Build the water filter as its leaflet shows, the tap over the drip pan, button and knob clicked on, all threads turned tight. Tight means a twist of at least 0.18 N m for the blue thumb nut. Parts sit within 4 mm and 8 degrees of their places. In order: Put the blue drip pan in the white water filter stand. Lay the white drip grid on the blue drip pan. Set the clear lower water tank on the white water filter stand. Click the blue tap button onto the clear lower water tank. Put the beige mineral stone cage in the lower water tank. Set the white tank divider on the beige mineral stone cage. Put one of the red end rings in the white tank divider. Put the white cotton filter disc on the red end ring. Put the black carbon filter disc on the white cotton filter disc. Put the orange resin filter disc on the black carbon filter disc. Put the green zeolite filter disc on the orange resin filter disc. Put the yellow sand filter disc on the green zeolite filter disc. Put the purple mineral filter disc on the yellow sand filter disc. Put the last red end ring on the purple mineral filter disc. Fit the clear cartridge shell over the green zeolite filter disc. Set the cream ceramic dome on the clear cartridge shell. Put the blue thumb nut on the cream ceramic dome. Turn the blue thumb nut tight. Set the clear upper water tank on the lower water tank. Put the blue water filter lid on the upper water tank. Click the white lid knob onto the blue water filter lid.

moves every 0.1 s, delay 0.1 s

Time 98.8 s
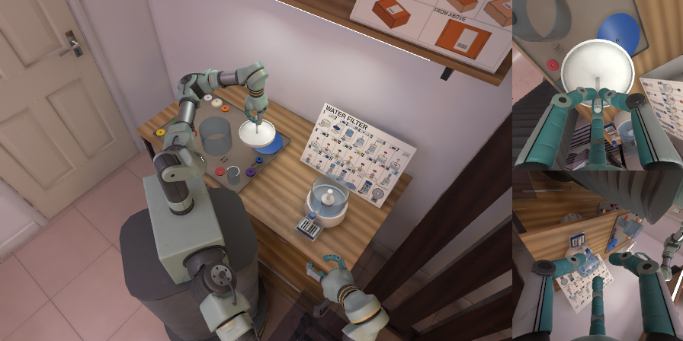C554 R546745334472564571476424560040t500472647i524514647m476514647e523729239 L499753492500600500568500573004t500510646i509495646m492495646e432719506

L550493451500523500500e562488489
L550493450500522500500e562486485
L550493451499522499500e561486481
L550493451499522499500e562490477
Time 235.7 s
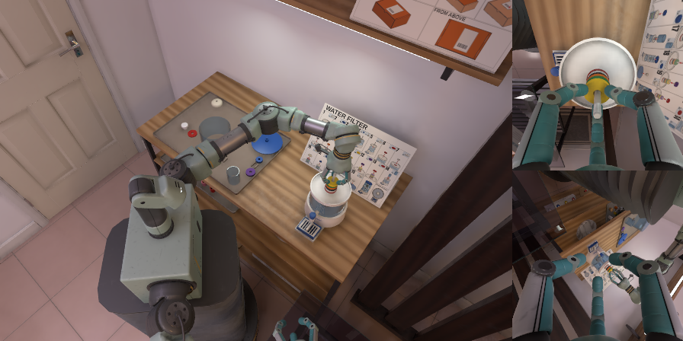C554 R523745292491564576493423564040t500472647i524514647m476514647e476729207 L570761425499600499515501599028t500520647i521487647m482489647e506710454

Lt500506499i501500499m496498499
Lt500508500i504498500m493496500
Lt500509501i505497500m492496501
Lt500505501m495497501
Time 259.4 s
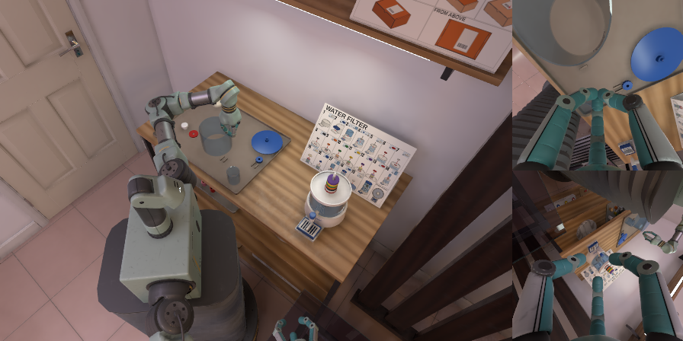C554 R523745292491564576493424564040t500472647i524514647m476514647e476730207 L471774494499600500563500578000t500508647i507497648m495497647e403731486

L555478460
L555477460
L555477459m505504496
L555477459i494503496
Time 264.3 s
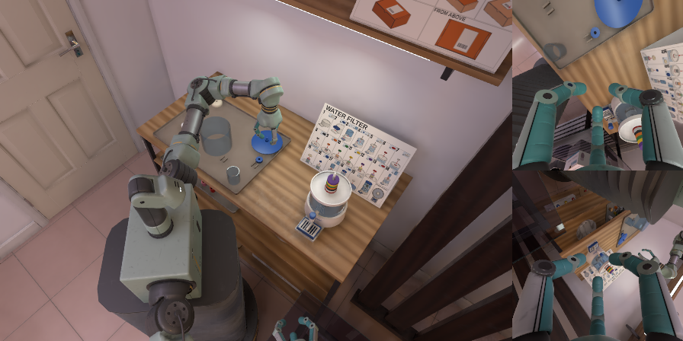C554 R523745292491564576493423564040t500472647i524514647m476514647e476730207 L507750469501600499563500578040t500527646i524486646m476486647e443712491

L442518540
Re503501501 L442518540e444533496
L441518540e442525492
L440519541e439514488
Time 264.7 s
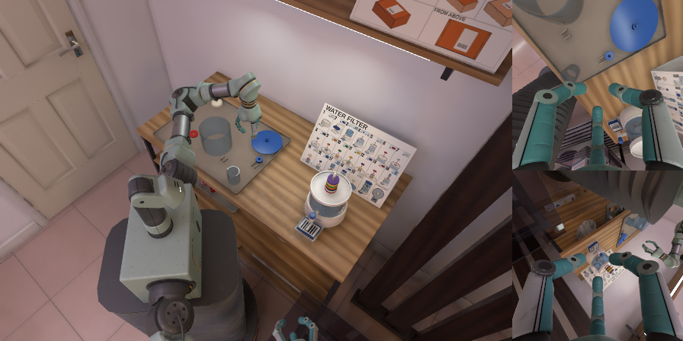C554 R523745292491564576493423564040t500472647i524514647m476514647e476730207 L488757483501600499563500578040t500527646i524486646m476486647e423725491

L440518541e439503485
L441518541e443495483
L441517541e446488481
L442517541e451487480
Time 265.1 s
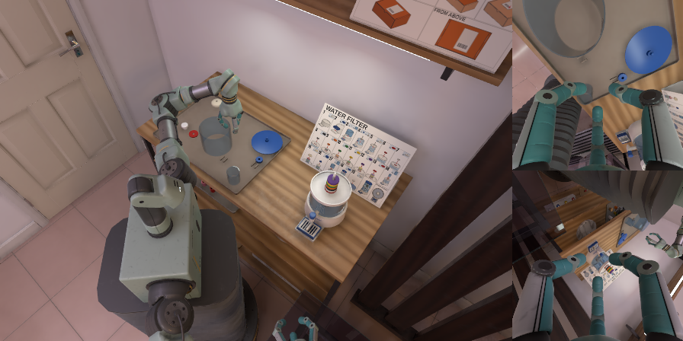C554 R523745292491564576493424564040t500472647i524514647m476514647e476730207 L468763496500600499563501578040t500527646i524486646m476486647e403728486

L441517541501500500500e458491480
L441518541e464497481
L441518540e469501482
L441519540e476503485
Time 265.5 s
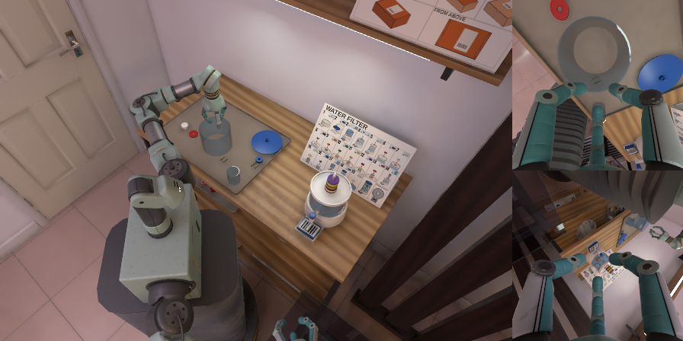C554 R523745292491564576493423564040t500472647i524514647m476514647e476730207 L449769510500600499563501578040t500527646i524486646m476486647e388725480

L441519540e479503486
L443522540e486506490
L447531536
L454541532
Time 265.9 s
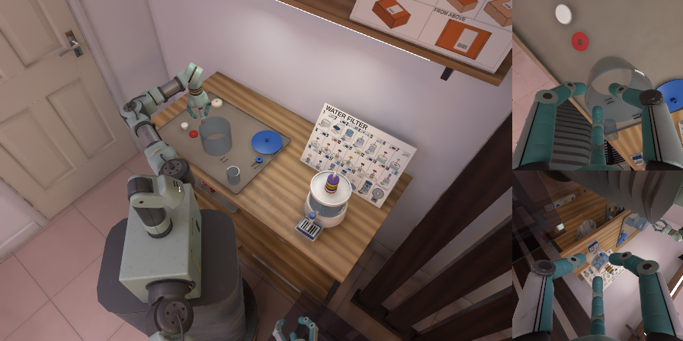C554 R523745292491564576493424564040t500472647i524514647m476514647e476730207 L430776523500600499563501578040t500527646i524486646m476486647e380726475

L463551525
L472555518e501528497
L483550511e503530497
L491541505
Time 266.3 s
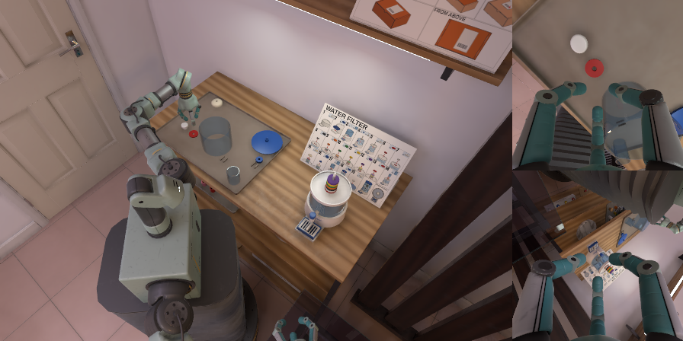C554 R523745292491564576493424564040t500472647i524514647m476514647e476730207 L416792533500600499563501578040t500527646i524486646m476486647e380732474

L497525502
L499512500
hold
hold
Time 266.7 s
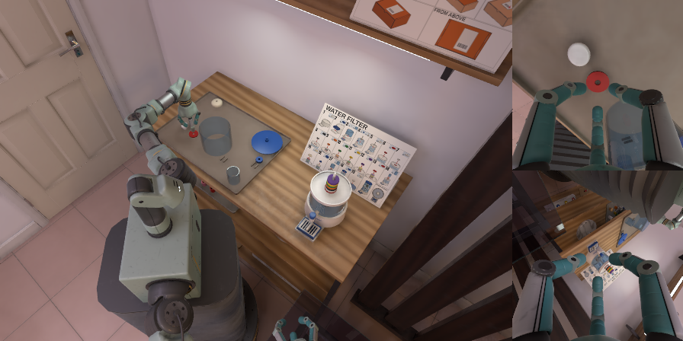C554 R523745293491564576493424564040t500472647i524514647m476514647e476730207 L414803535500600499563501577040t500527646i524486646m476486647e381739473

hold
L499498499
hold
L499498498
L499498498
L499498498
hold
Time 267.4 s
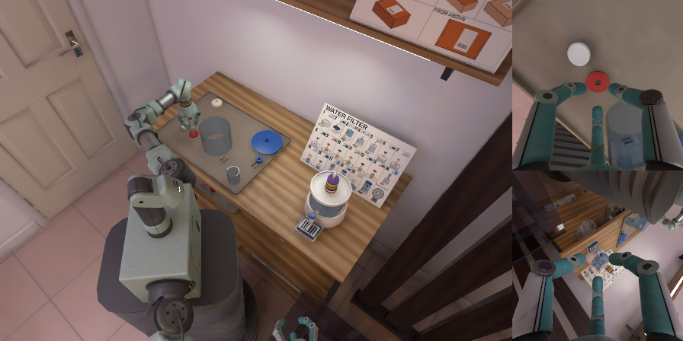C554 R523745292491564576493424564040t500472647i524514647m476514647e476730207 L414803534500600500563500578040t500527646i524486646m476486647e380739473

hold
L499510499
L499521499
L499527499
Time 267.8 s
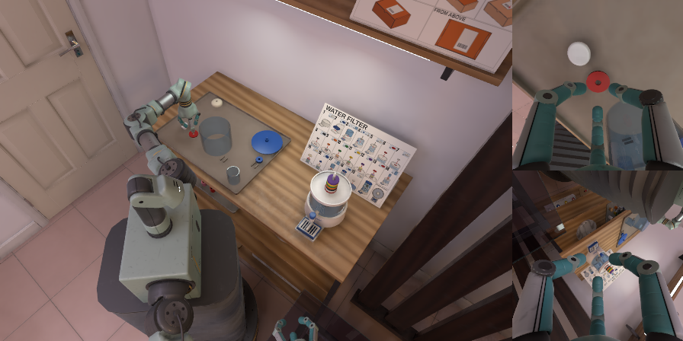C554 R523745292491564576493424564040t500472647i524514647m476514647e476730207 L414805534500600500563500578040t500527646i524486646m476486647e380739473

L500524500501501500500
L500518500
L499513499
L499507499
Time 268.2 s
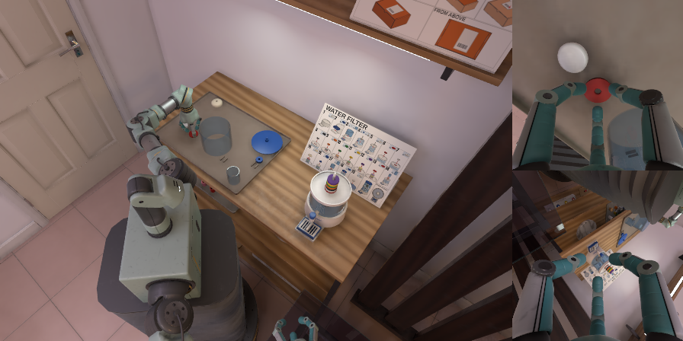C554 R523745293491564576493424564040t500472647i524514647m476514647e476730207 L414813534500600500564500577040t500527646i524486646m476486647e382744473

L499503499
hold
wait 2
Lt500496500i496502500m504503500
hold
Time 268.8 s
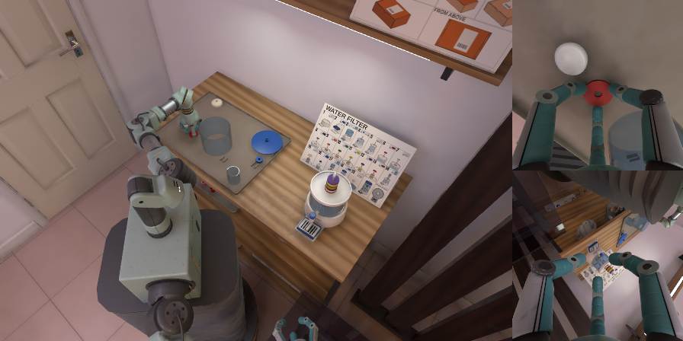C554 R523745292491564576493424564040t500472647i524514647m476514647e476730207 L414814534500600500564500577039t500527646i524486646m476486647e382745472

Lt500496500i496502500m504503500
Lt500496500i496502500m505503500
Lt500496500i500499500m505503500
Lt500501500m503501500
Lt500497499i495503498m505503498
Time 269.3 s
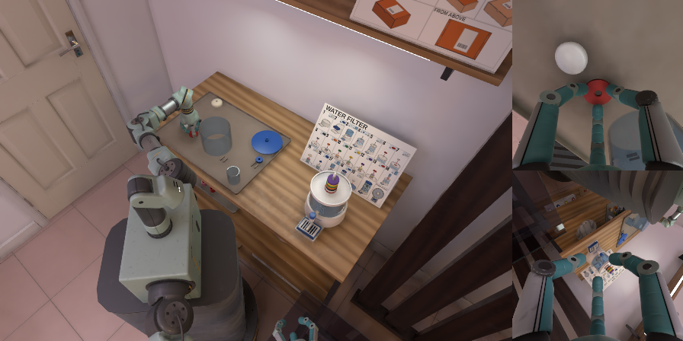C554 R523745292491564576493423564040t500472647i524514647m476514647e476730207 L414814534500600500564500577033t500523647i522488647m479488648e382745472

Lt500493497i490506496m509505495
Lt500490496i487507495m512507494
hold
hold
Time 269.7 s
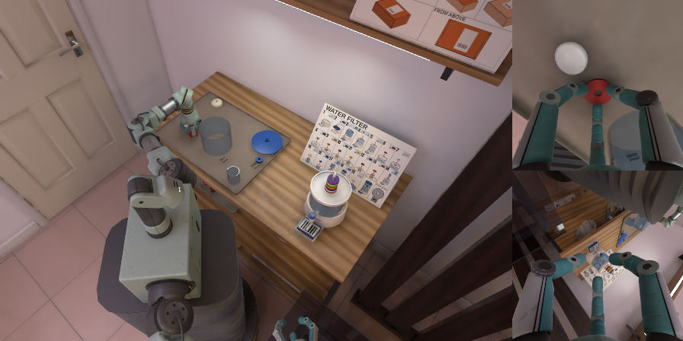C554 R523745292491564576493423564040t500472647i524514647m476514647e476730207 L414814534500600500564500577032t500523647i522488647m480488647e382745473

hold
L499499500
L499498500
L499497500
L499495499
L499494499
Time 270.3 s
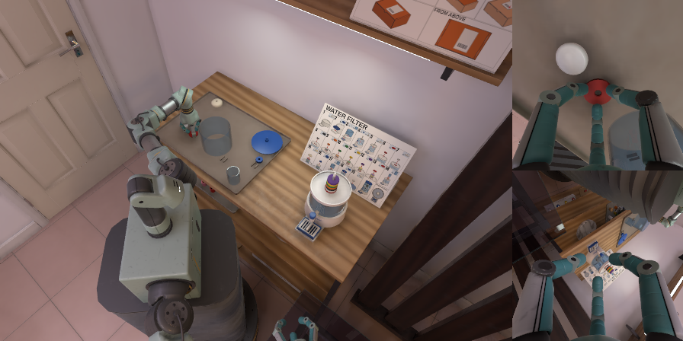C554 R523745292491564576493424564040t500472647i524514647m476514647e476730207 L414814534500600500564500577032t500523647i522488647m480488647e382745473

L499493499
L499492499e500500501
L500492499
L500493499
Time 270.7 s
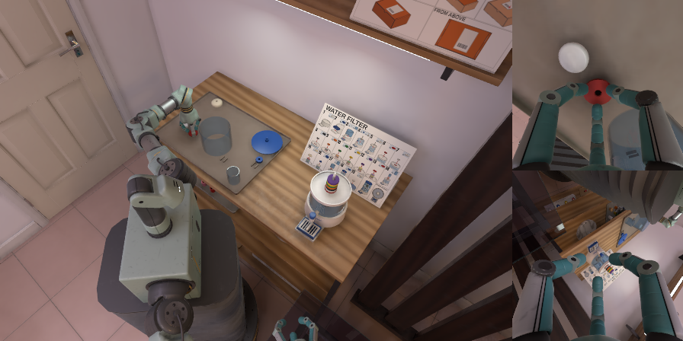C554 R523745292491564576493424564040t500472647i524514647m476514647e476730207 L414812534500600500564500577032t500523647i522488647m480488647e381744472

L499496500
hold
hold
hold
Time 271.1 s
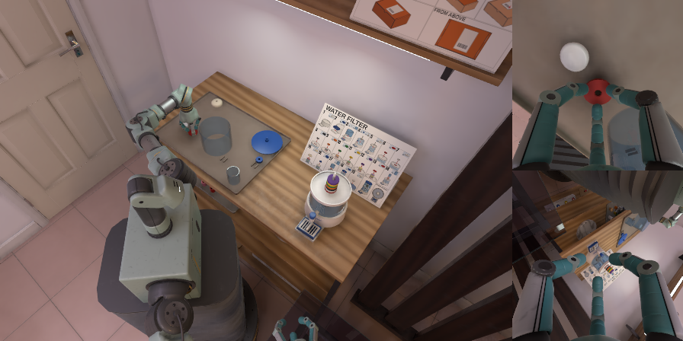C554 R523745292491564576493424564040t500472647i524514647m476514647e476730207 L414811534500600500564500577032t500523647i522488647m480488647e381744472

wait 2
L500483499
L500467498
L503447496e494471503
L507438494e494467502
L513432490e496467502
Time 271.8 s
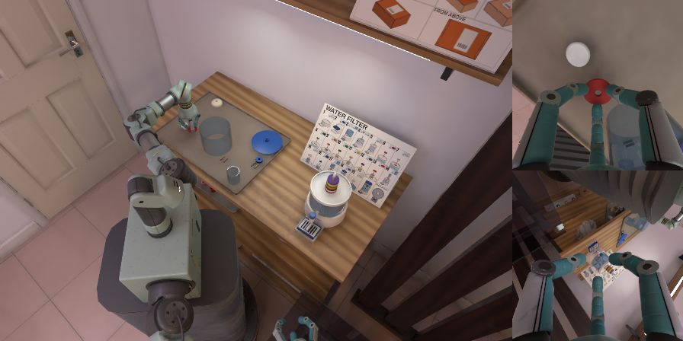C554 R523745293491564576493424564040t500472647i524514647m476514647e476730207 L414803534500600500564500577032t500523647i522488647m480488647e380739473

L519434486
L529443479499500500500
L538457472
L548474465
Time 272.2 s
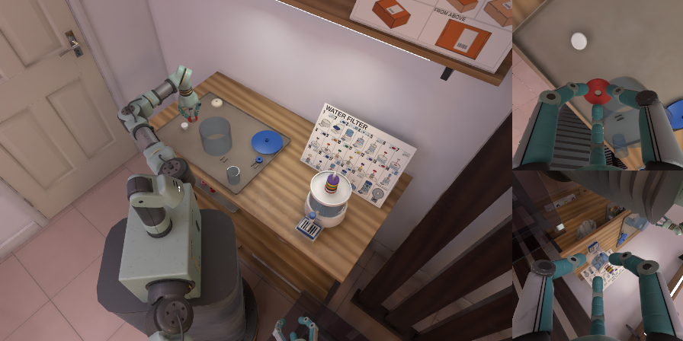C554 R523745292491564576493424564040t500472647i524514647m476514647e476730207 L420781530500600501564500577032t500523647i522488647m480488647e378728473

L553487461e513501509
L556496459499500499500e517509511
L557499458e521511513
L557499458e527508516
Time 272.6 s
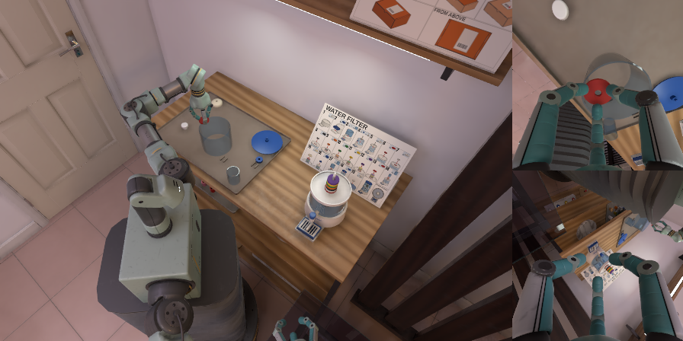C554 R523745292491564576493424564040t500472647i524514647m476514647e476730207 L437775518500600500564500577032t500523647i522488647m480488647e382726476

L557500458499500500500e533508518
L557503459498500500500
L556505459
L555501460
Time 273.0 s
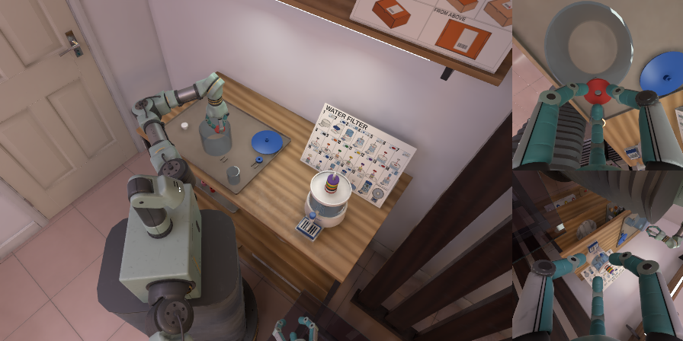C554 R523745292491564576493424564040t500472647i524514647m476514647e476730207 L456776505500600499564501577032t500523647i522488647m480488647e392729481

L554494460
L555485460
L555480460499500499500
L555477460
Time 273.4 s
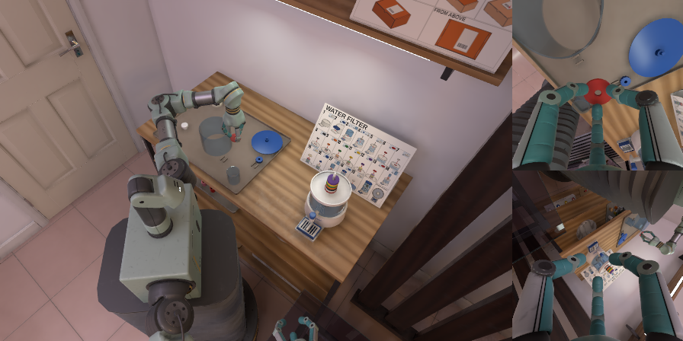C554 R523745292491564576493424564040t500472647i524514647m476514647e476730207 L475775492500600499564501577032t500523647i522488647m480488647e406728487

L554476460
L554476460
L554476460
L554476460
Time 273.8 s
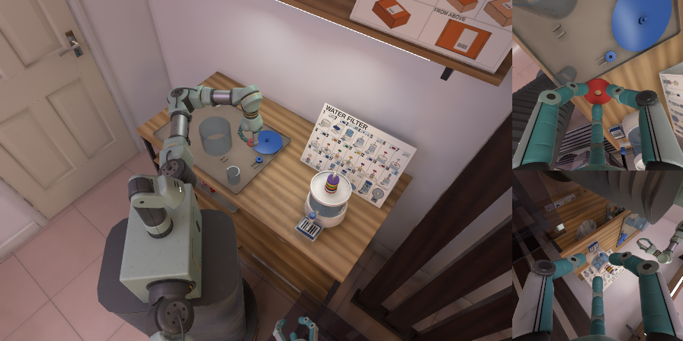C554 R523745292491564576493424564040t500472647i524514647m476514647e476730207 L494768479500600498564501577032t500523647i522488647m480488647e426723491

L554476460499500499500e564477494
L554476460e566475489
L554476461e564474485
L554476461
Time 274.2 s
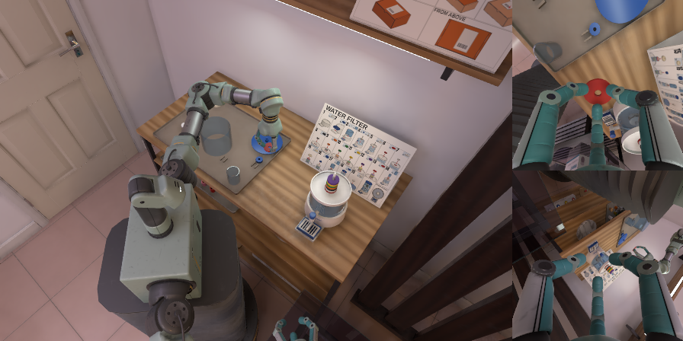C554 R523745292491564576493424564040t500472647i524514647m476514647e476730207 L512760466500600497564502577032t500523647i522488647m480488647e447715490

L554477461499500500500
L554476460
L554477460
L554476460499500499500
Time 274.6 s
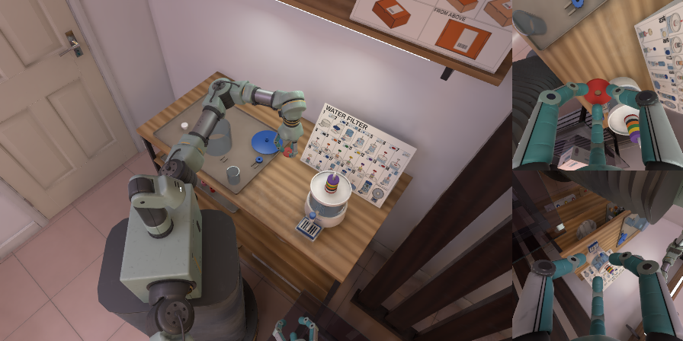C554 R523745292491564576493424564040t500472647i524514647m476514647e476730207 L531753453500600497564503577032t500523647i522488647m480488647e468708484

L554476460
L554476461
L554477461
L553478462
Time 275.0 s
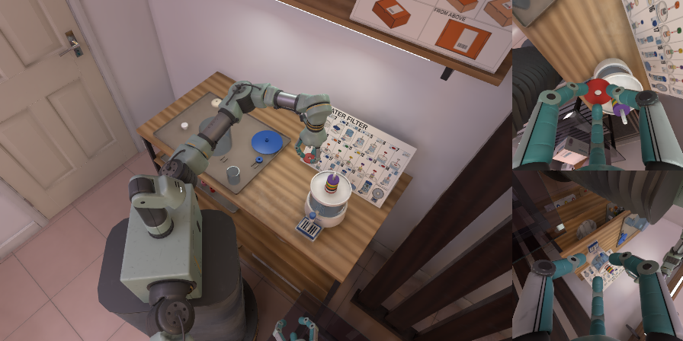C554 R523745292491564576493424564040t500472647i524514647m476514647e476730207 L550745440500600496564503577032t500523647i522488647m480488647e487701471

L550482464
L538496473499501499500
L523510483
L509515493
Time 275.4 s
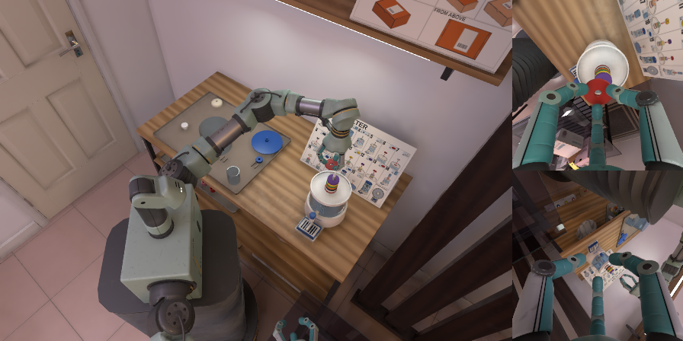C554 R524745292491564576493423564040t500472647i524514647m476514647e476730207 L567740428500600496564503577032t500523647i522488647m480488647e502696455

L502509499500500499500
hold
hold
hold
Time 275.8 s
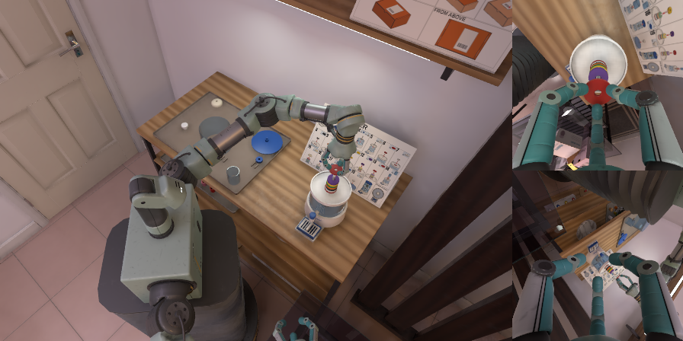C554 R523745292491564576493423564040t500472647i524514647m476514647e476730207 L570744426500600495564503577032t500523647i522488647m480488647e504699453

hold
hold
hold
L498500502
hold
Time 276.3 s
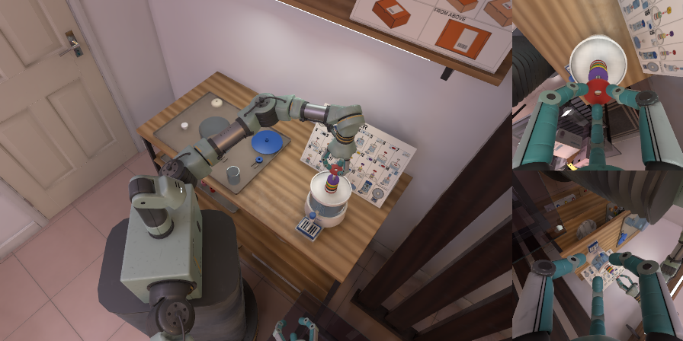C554 R523745292491564576493423564040t500472647i524514647m476514647e476730207 L570744426501600495564503577032t500523647i522488647m480488647e504699453

hold
hold
L499505501
L499511501
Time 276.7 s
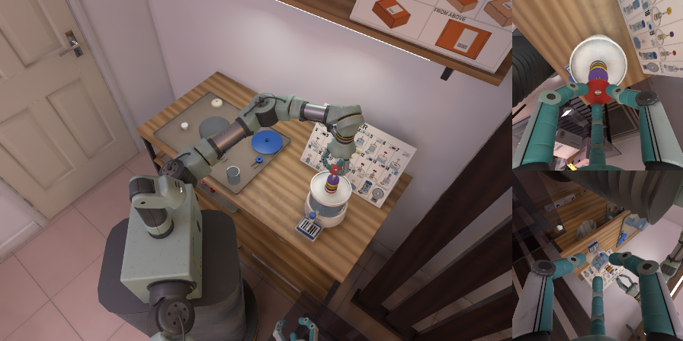C554 R523745292491564576493423564040t500472647i524514647m476514647e476730207 L570744426501600495564503577032t500523647i522488647m480488647e504699453

L499515501499500500500
L498516501
L498520501
L498525501
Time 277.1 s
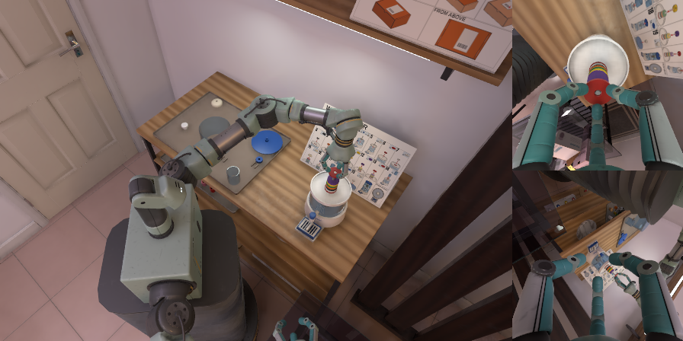C554 R523745292491564576493423564040t500472647i524514647m476514647e476730207 L570749426501600494564504577032t500523647i522488647m480487647e504702454

L498524501
L499519501
hold
L498504501
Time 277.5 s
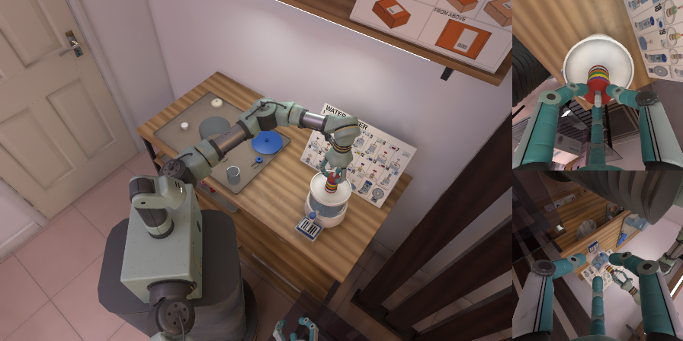C554 R524745292491564576493423564040t500472647i524514647m476514647e476730207 L570756426501600494564504577032t500523647i521488647m480488647e504706456

L498500501
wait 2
Lt500494497i490505495m509506495
Lt500504499i500499498m499500498
Lt500516500i512493499m487493499
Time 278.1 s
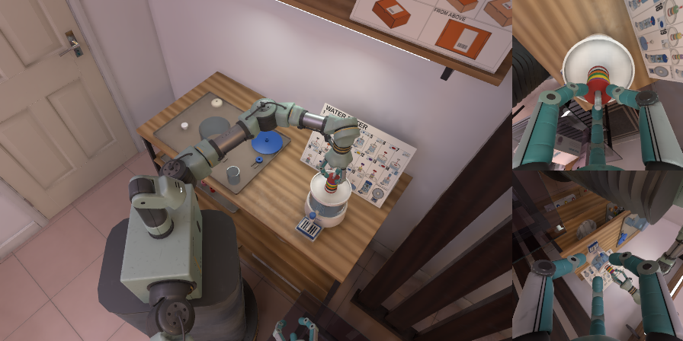C554 R523745292491564576493423564040t500472647i524514647m476514647e476730207 L570757426501600494564504577032t500523646i521488647m479488647e504707456

Lt500520500i516490500m483491500
Lt500516501i516491501m484491501
hold
Li504498500m497498500
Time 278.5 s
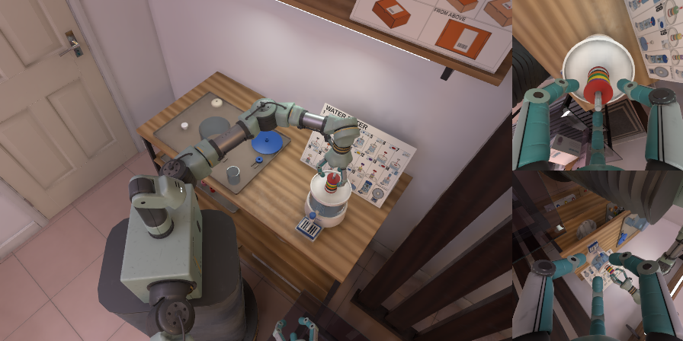C554 R523745292491564576493423564040t500472647i524514647m476514647e476730207 L570757426501600494564504577067t500542647i536479646m464480647e504707456

hold
L497490501
L495475502
L483470506
L465478513501500500500
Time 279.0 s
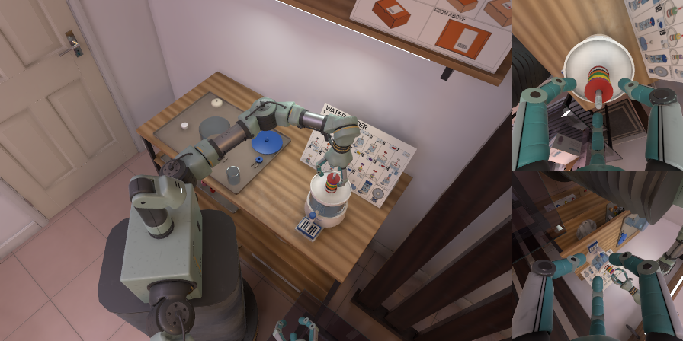C554 R524745292491564576493423564040t500472647i524514647m476514647e476730207 L569755426501600494564504577071t500543647i538478646m462479647e504706456

L447496520
L438512524501500500500
L435522525
L435527525
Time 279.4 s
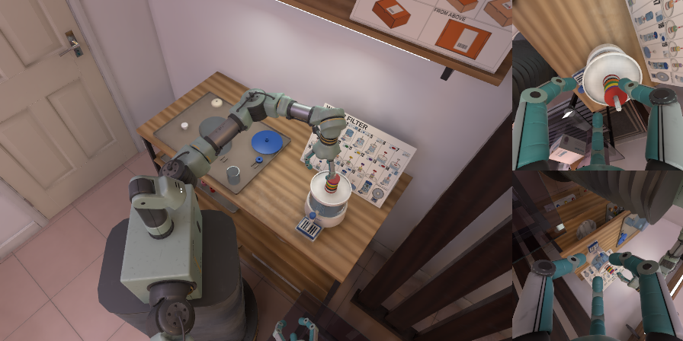C554 R523745292491564576493423564040t500472647i524514647m476514647e476730207 L556751431501600496564503577071t500543647i538478646m462478647e493704467

L435528524501500501500
L435527524
L435527523501499501500
L435527523
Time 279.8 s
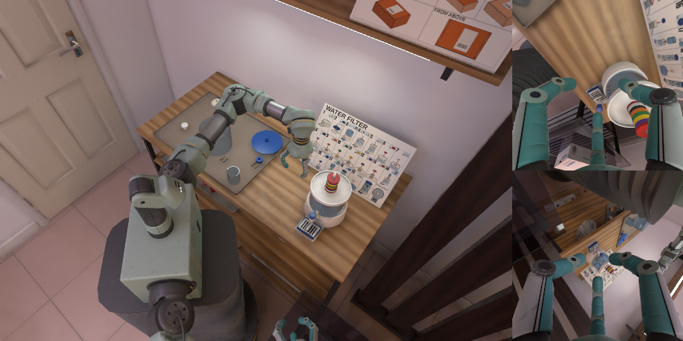C554 R523745292491564576493423564040t500472647i524514647m476514647e476730207 L534760439501600497564502577071t500543647i538478646m462478647e476711480

L435527523501500501500
L435527524501500501500
L435527524
L436527524
